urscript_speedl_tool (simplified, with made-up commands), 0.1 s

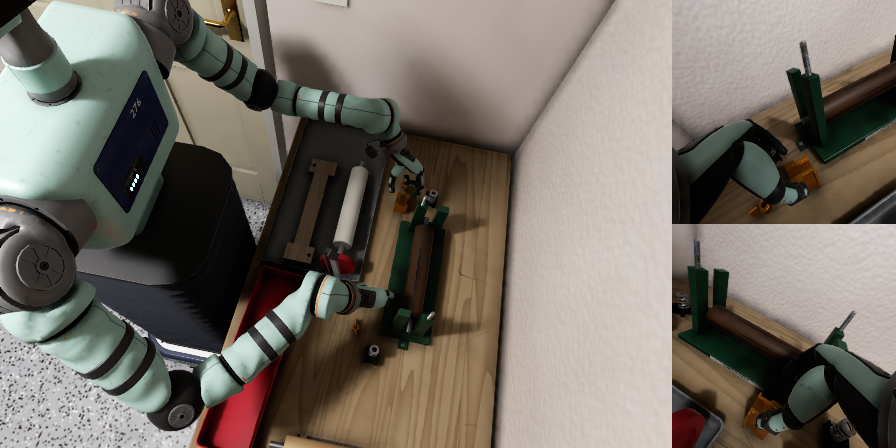R 100 936 294, 10 92 37, 97 -2 -23, 38, tips 12 5 105, 13 74 105, 6 37 62. L 187 951 557, -11 91 -41, -97 -1 23, 28, tips 12 -11 104, 12 -67 105, 5 -36 62. Base. Camera 1795, 2 90 44, 100 -2 0

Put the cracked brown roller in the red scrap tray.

right: speedl(in_tool([0.123, 0.102, -0.036, -0.35, -0.51, -0.04]), a=5)
right: rq_move(116)
right: set_thumb([0.000, 0.000, 0.000])
right: set_index([0.000, 0.000, 0.000])
right: set_middle([0.000, 0.000, 0.000])
left: speedl(in_tool([0.015, -0.007, -0.034, 0.00, -0.36, 0.09]), a=5)
left: rq_move(167)
left: set_thumb([0.000, 0.000, 0.000])
left: set_index([0.000, 0.000, 0.000])
left: set_middle([0.000, 0.000, 0.000])
set_base([0.000, 0.000, 0.00])
